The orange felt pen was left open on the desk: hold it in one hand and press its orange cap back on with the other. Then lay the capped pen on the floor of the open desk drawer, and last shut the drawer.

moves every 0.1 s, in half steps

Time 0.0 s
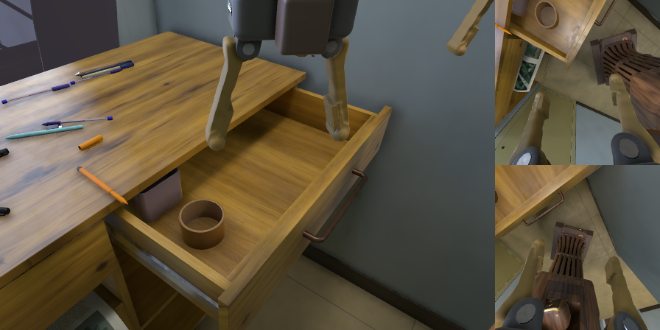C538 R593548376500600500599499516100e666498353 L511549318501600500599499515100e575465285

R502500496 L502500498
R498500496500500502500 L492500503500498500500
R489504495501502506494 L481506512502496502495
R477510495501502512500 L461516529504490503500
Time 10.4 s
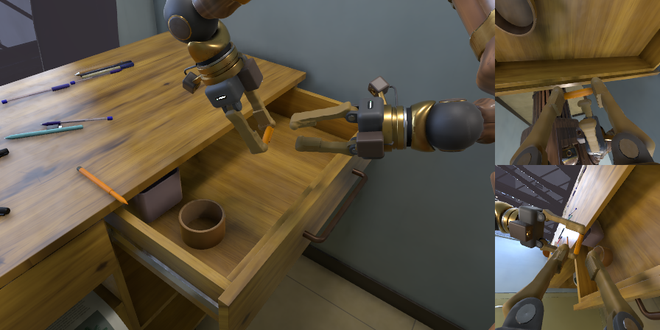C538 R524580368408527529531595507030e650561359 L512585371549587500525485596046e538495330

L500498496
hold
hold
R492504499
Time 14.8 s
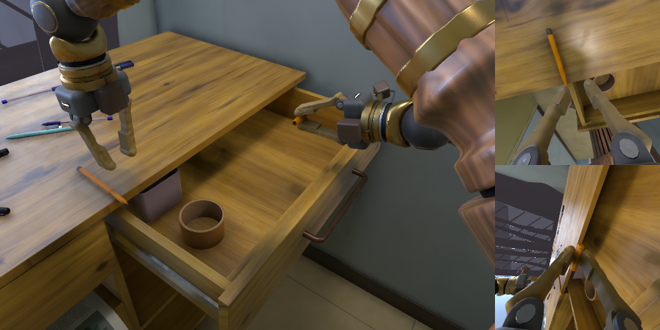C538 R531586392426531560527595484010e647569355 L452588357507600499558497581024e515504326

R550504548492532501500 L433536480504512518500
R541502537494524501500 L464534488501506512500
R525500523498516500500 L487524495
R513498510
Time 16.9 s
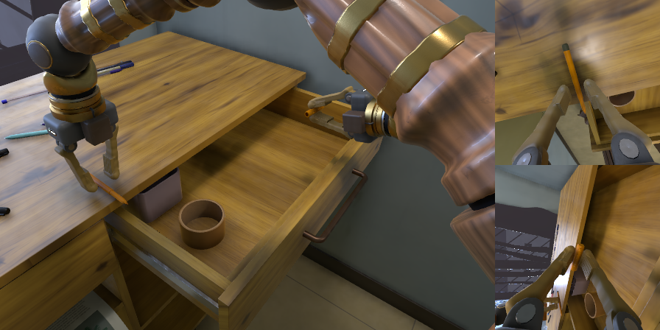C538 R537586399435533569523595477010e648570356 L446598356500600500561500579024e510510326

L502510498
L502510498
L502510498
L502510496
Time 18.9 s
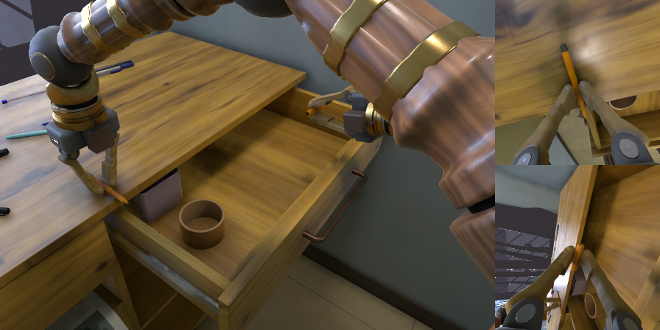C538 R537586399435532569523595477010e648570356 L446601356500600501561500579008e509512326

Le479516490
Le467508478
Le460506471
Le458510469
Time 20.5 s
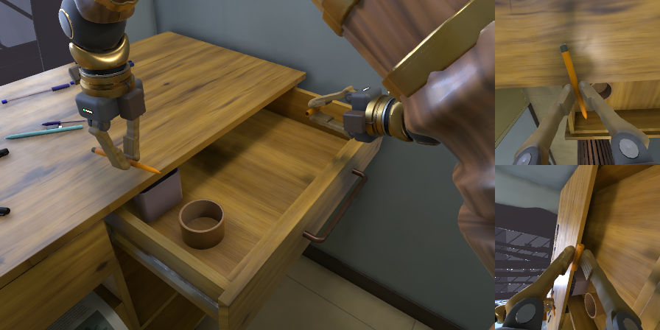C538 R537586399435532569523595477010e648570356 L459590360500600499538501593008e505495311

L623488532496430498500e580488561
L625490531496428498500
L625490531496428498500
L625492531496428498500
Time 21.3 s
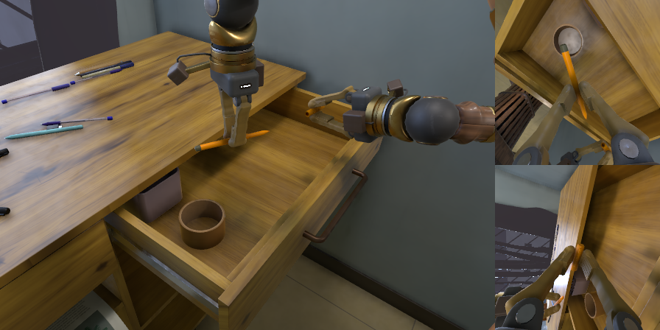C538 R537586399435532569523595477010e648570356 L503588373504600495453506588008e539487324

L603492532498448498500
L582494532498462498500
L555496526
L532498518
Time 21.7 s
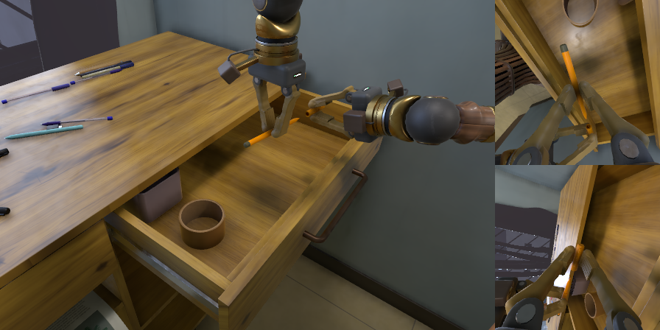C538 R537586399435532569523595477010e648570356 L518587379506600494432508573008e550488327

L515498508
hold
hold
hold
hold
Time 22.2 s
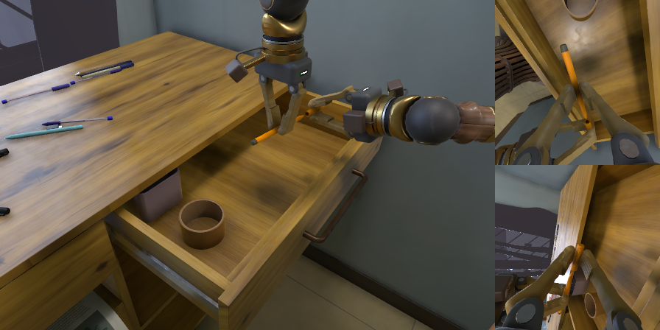C538 R537586399435532569523595477010e648570356 L520587381506600495432508573008e551488327

hold
L500498496
L498498496
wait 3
R499498494
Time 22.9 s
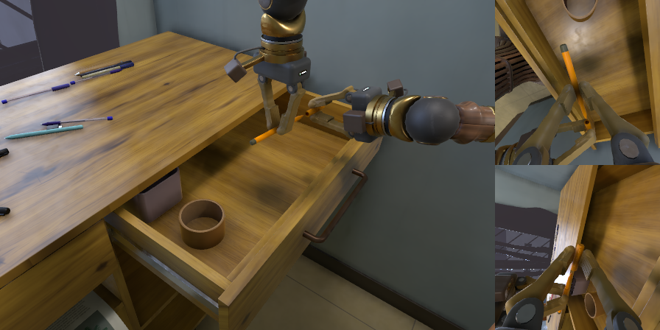C538 R537586399435533569523595477010e648570356 L520587381506600495432508573008e551488327

R497498492
R493498489500502500500
R488498487
R484498484
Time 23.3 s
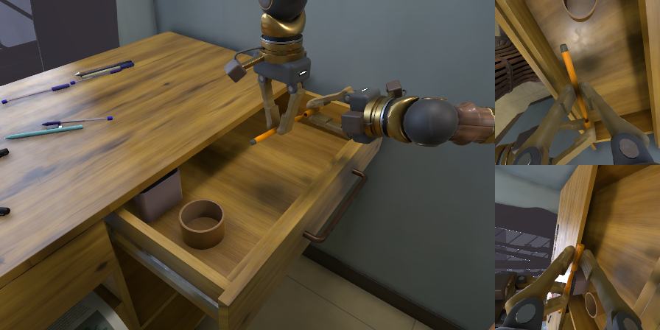C538 R536586398436533570523595477010e647570355 L520587381506600495432508573008e551488327

R481498480
R479498476
R477498475
R475498473
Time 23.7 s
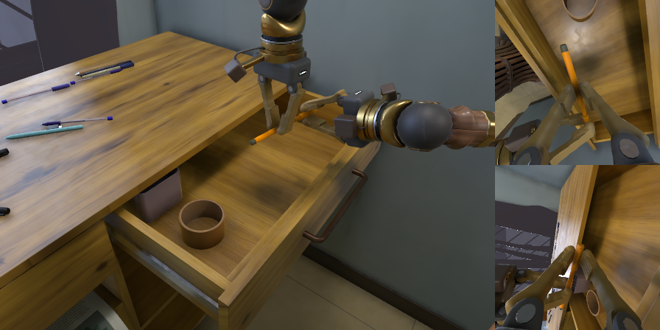C538 R533586395436532570523595477010e643570354 L520587381506600495432508573008e551488327

R474500471 L502498496500498500500
R477500473
R479500476
R483498480
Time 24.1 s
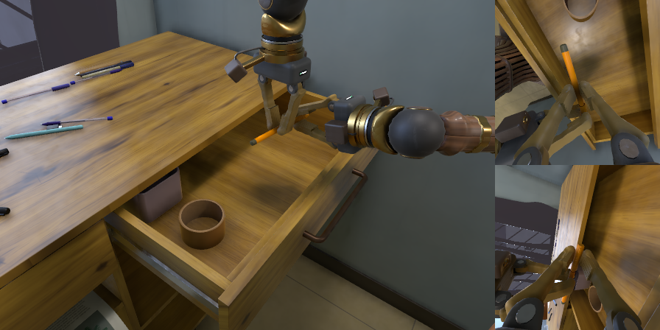C538 R528586391436533570523595477010e639570352 L520587381506600494431508572008e551488327

R486498482
R483498480
R483498480
R485498480
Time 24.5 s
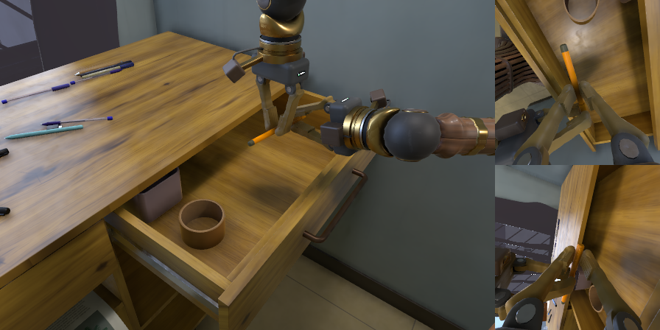C538 R527586390437533571523595477010e637570351 L519587380506600494431508572008e551488327

hold
hold
R494498487
R497498492
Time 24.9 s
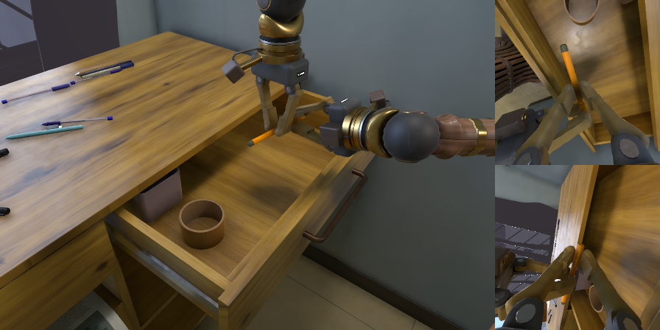C538 R527586390437533571523595477010e637570351 L519587380506600494431509572008e551488327

R502496496e504506500
R504496498
R508498501
R508498503
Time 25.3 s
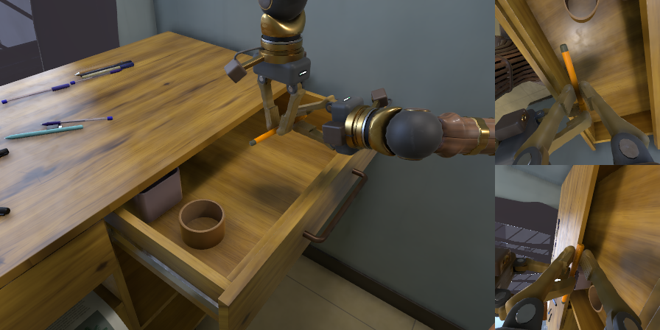C538 R528586390436532570523595477010e638571351 L520587381506600494431509572008e551488327

R508498503
hold
hold
hold
R504500500500500500509
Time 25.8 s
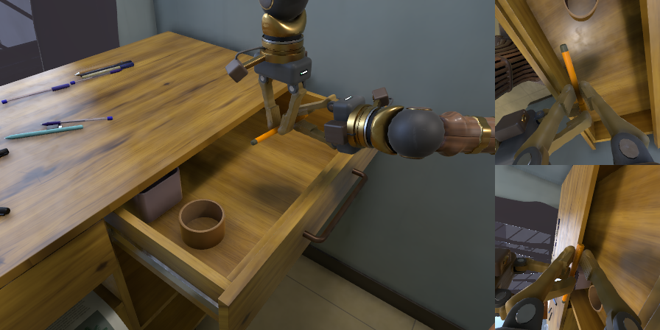C538 R528586391436532570523595477010e639571352 L520587381506600494431508572008e551488327

hold
R504500500500500500512
hold
hold
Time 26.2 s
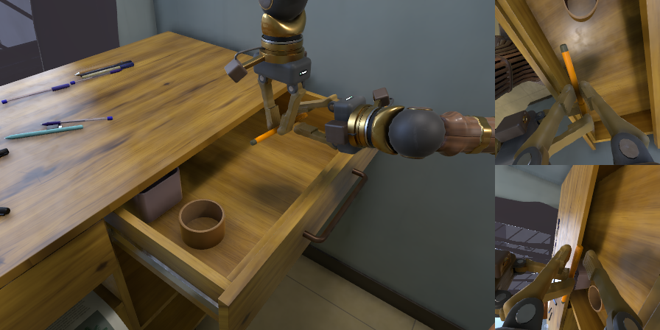C538 R529586391436533569523595477023e639571352 L520587381506600494431508572008e551488327

hold
R507494491
R516490480
R529490460 L500502500502502502500
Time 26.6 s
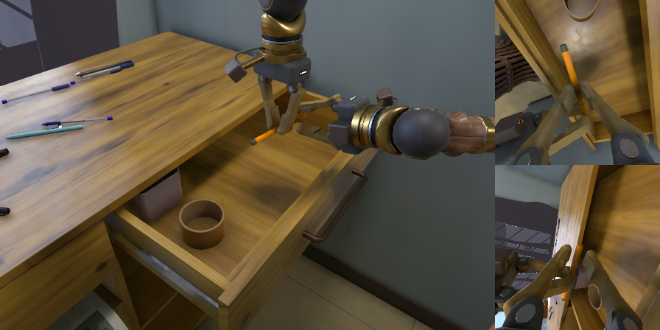C538 R530585389436532569523595477023e640571352 L520587381506600494431508572008e551488327

R541492439 L501506506502506502500
R545506422e532530500 L498520520504514503500
R542522412e527540493 L497540539507524505500
R532530418e519540488 L494562551509528507500
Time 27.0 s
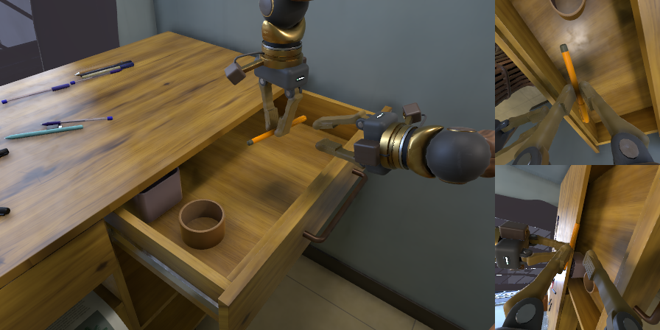C538 R538587376436532569523595477023e646575353 L519592386504600496439505579008e551491330

R525528437 L494582551509530507500
R515518458 L495594539507524507500
L498602520
R501504490 L501606508
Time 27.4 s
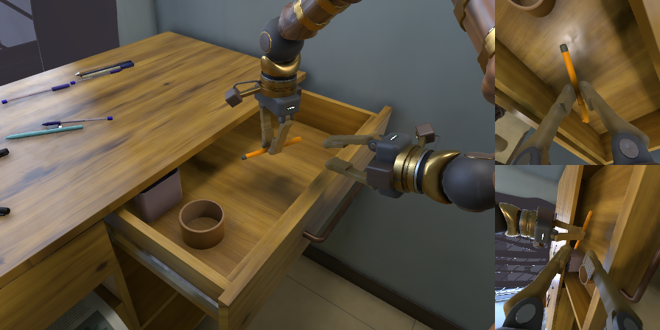C538 R540590370436532569523595477023e647579351 L518608393500600499449501586008e548503337

L500606500
L500600496
L501586494
L502564496
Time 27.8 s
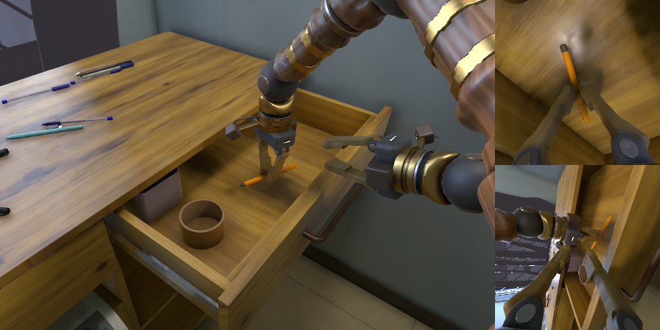C538 R540591369436533569523595477023e647579351 L518626393500600499449501586008e545515342

L502542496
L500522496502500500500
L500508496
hold
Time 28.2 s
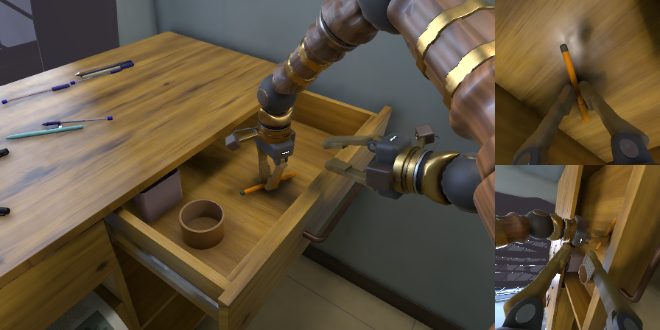C538 R540590369436533569523595477023e647579351 L518630393500600500449500586008e544519343

hold
L502498496
hold
L502500496
L502504496
L500510496
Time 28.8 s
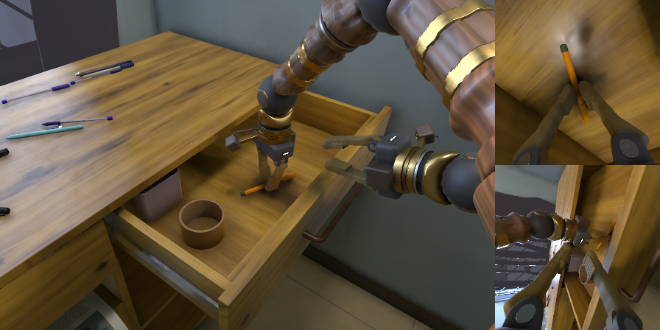C538 R540590369436533569523595477023e647579351 L518631393500600500449500586008e544520343

L500512496
L500512496
L502510498
L502510498
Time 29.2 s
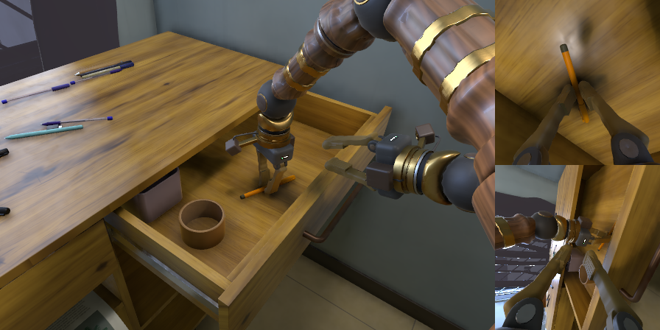C538 R540590369436532569523595477023e647579351 L518633393500600500449500586008e544522344

R502498498 L502498496
hold
hold
hold
hold
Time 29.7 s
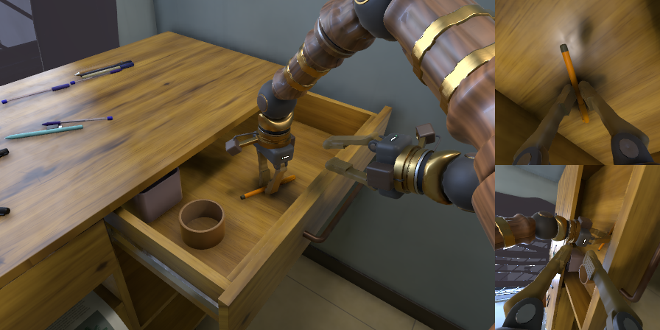C538 R540590369436532569523595477023e647579351 L518633393500600500449500586008e544522344

hold
L500496496500500500516
hold
hold
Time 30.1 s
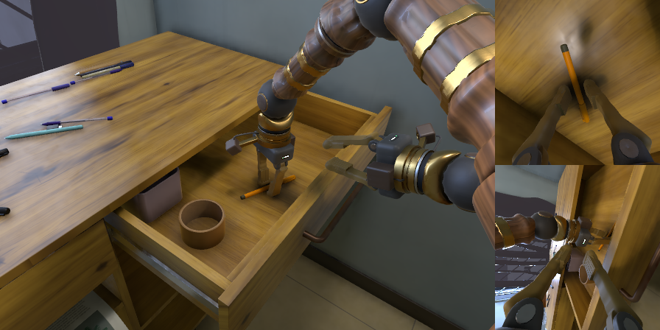C538 R540590369436532569523595477023e647579351 L518633393500600500449500586024e544521344

R500500498 L500498498
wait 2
L502488496
L502474496
L502444498
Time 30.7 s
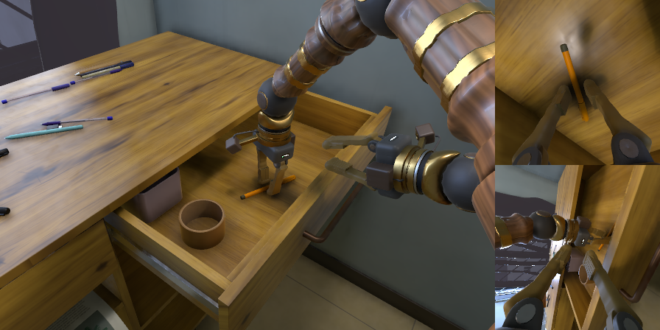C538 R540591370436533569523595477023e647579351 L518631393500600500449500586024e544520343

L500418496
L500392496
L502378496502502500500
L510378497502506502500
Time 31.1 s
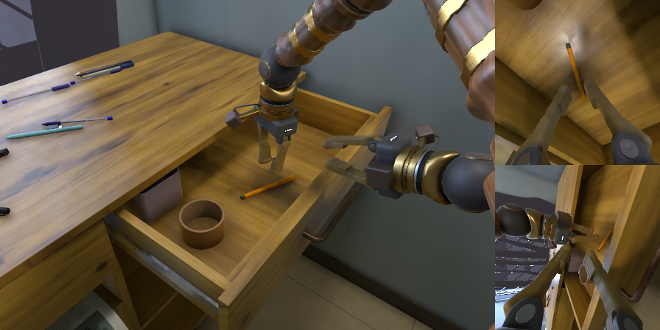C538 R540590370436532569523595477023e647579351 L518615393500600500450500586024e546508339

L524390497503510506495
L552420496506522515500
L574452497509532523500
L564478496507528521500e550496496
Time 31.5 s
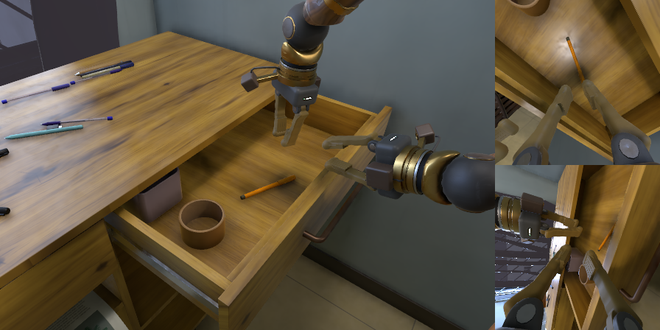C538 R540590370436532569523595477023e647579351 L526599393492600504460493591019e557496333

L534492496503516512500e495506505
Le451510508
L502498498e435514512
Le433518512
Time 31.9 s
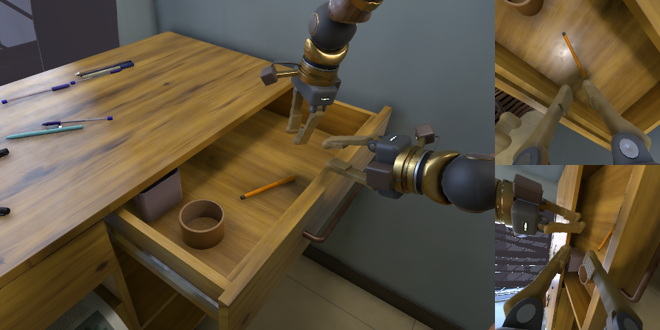C538 R540590370436533569523595477023e647579351 L530598393487599506467490594019e555493331

Le433522512
L500498498502500500496e435524512
L530498498505514509500e485518512
L574498497511532523500e560510511
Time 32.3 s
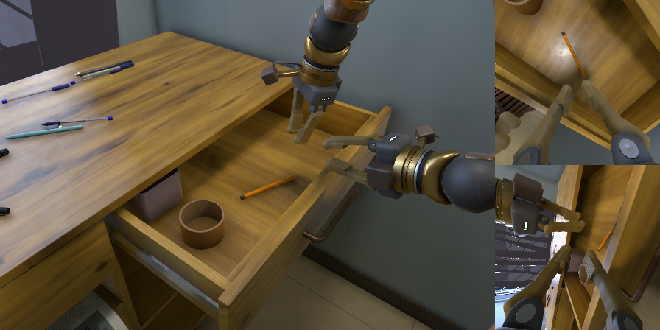C538 R540590370436533569523595477023e647579351 L531598393486599508469488594015e546492329

L582498496511536525500e576510511
L556498495e532518514
Le474524517
L504500498500502500500e444528521
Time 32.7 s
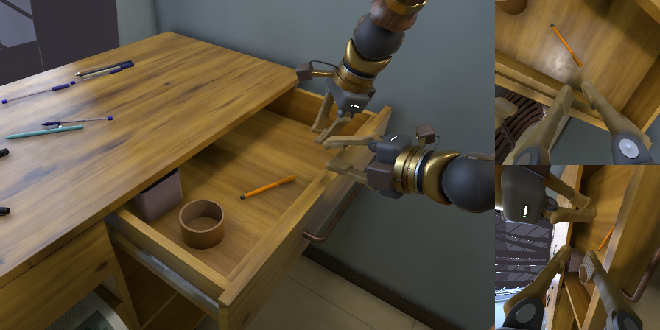C538 R540590369436533569523595477023e647579351 L541598393477596515486481597015e554490328

Le434532522
L524498499503510508495e476526519
L566498498509528521500e554518516
L584498498511536525500e582518514
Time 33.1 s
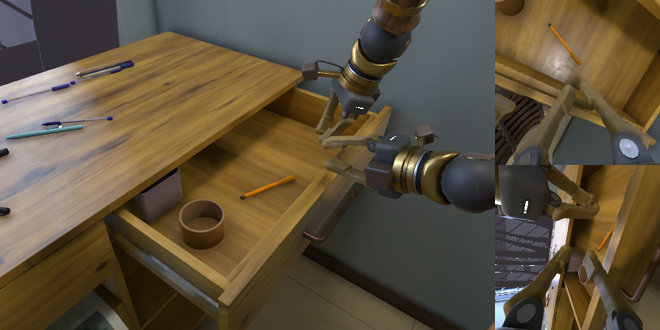C538 R540591370436533569523595477023e647579351 L545599393474595518493480598009e552490328

L564496496508526519500e538522518
Le471530524
Le431534528
Le419540528
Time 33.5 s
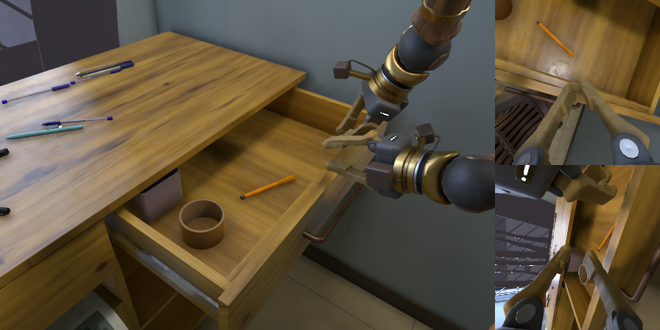C538 R540591370436533569523595477023e647579351 L553598393468592524506476597009e555490329

L524498497503512506503e459536527
L566498498508530519503e537530522
L584498498511536525497e567526520
L564498498508526519500e527534525
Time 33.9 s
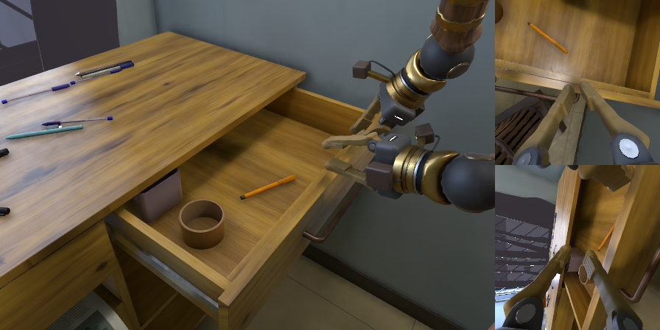C538 R540590370436532569523595477023e647579351 L562598394464588532521474594005e557491330

L526498497e465542530
L504500498502504502495e434550534
L526504499505512507500e472548532
L560510499508526519500e536544528
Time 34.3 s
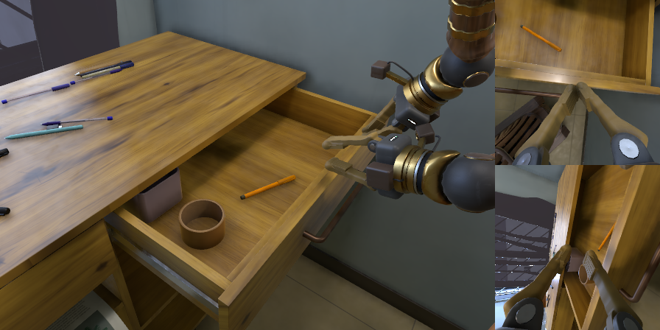C538 R540591369436533569523595477023e647579351 L565598394462585536528473592000e552495332

L571530502511532521500e572550530
L555554503508526517500e566562532
L521574508505514509500e537578540
L499584508e500592546
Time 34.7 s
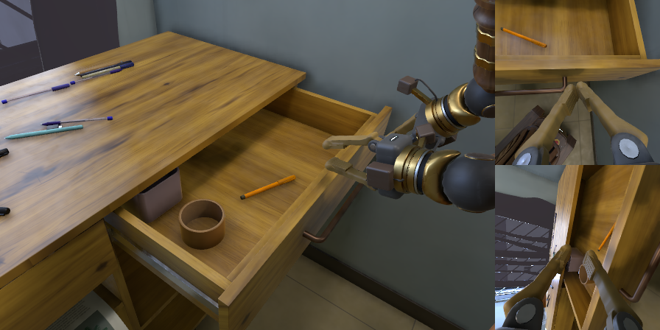C538 R540590369436533569523595477023e647579351 L575607395460579546545473585000e563502336

L483570512e477586541
L472550515500502500500e468570532
L462526523
L457510527
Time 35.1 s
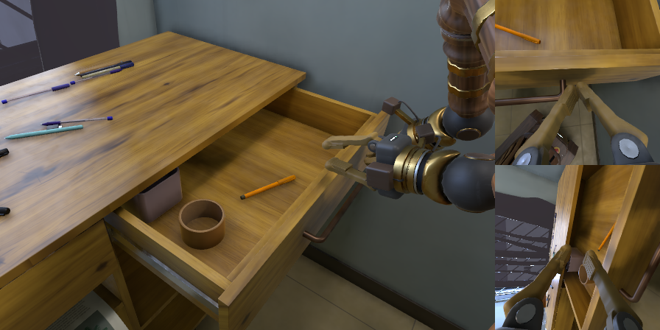C538 R540590370436533569523595477023e647579351 L571617399460579547546473585000e559512341

L448502536
L433498546
L407498566
L396498573
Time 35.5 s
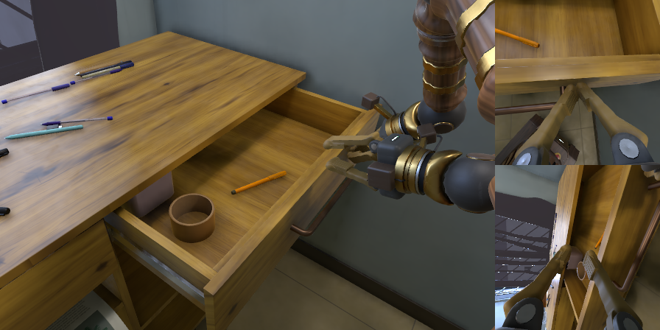C538 R540590369436532569523595477023e647579351 L562617405461579547547473584000e554513342

L398498571
L396498571
L396496573
L396496571
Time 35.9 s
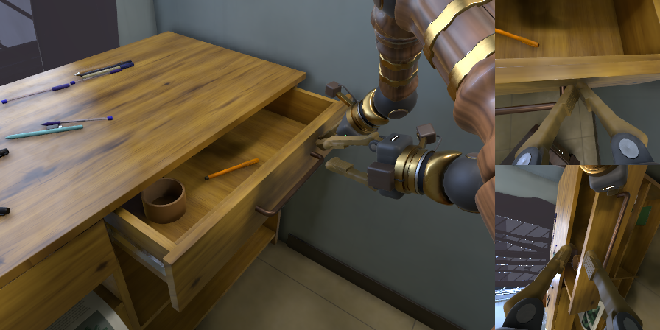C538 R541590369436532569523595477023e647579351 L547618416461579546546473584000e545517342

L397496569
L397496569
L407494562
L418494554
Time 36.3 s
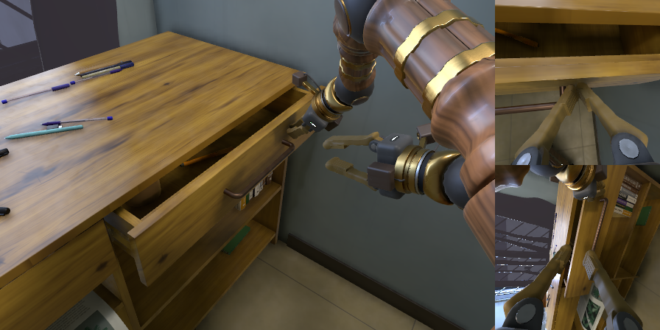C538 R541590369436532569523595477023e647579351 L531618428461579546546474585000e538524343

L433494542
L447494531
L458494521
L469494514
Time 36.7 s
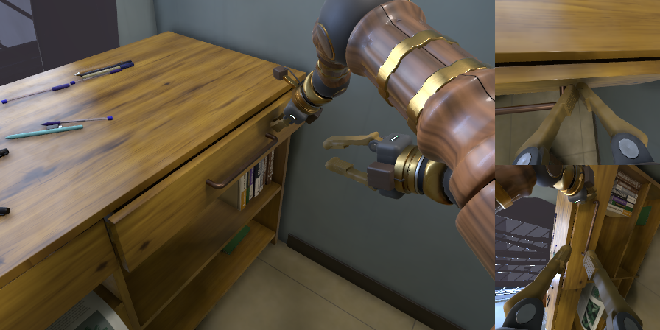C538 R540590369436532569523595477023e647579351 L523618434461580546546474585000e535529343

L477494509
hold
hold
hold
hold
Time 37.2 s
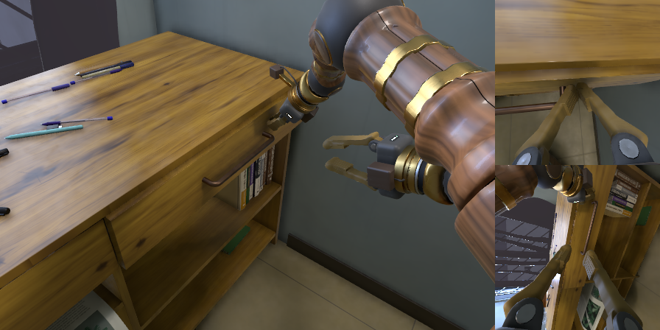C538 R541590369436532569523595477023e647579351 L521618435461579546546474584000e534531344

L488494501
L484494502
L482494504
L482494504
L482494504
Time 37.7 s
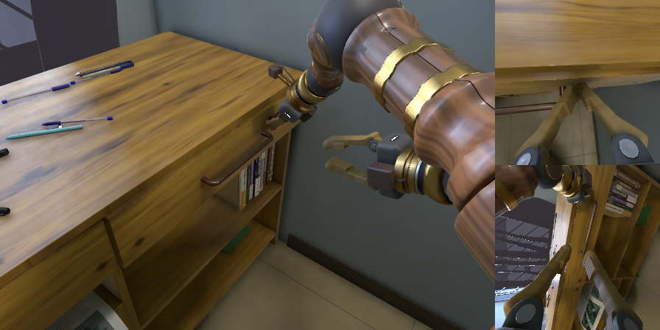C538 R540590369436532569523595477023e647579351 L521618435461579547547474584000e534531344

L482494504
L480494504
L480494504
L480494504
